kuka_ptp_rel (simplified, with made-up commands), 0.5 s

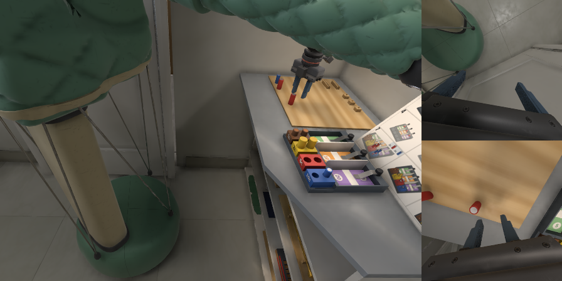R joints 53 78 -72 117 75 -77 57, 590 -485 872, 0 0 -100, -30 -96 0, 38. L joints -66 -12 23 138 17 -73 -25, 14 352 656, 0 0 -100, 0 100 0, 110. Torso joints 737. Base. Camera -295 -707 1306, 61 44 -65, 63 -77 7

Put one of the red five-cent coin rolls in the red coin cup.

R: PTP_REL {A1 0.95, A2 -4.57, A3 0.79, A4 -2.78, A5 -0.54, A6 -2.37, A7 1.04}
L: PTP_REL {A1 -0.09, A2 -0.06, A3 -0.02, A4 0.02, A5 -0.01, A6 0.13, A7 -0.03}
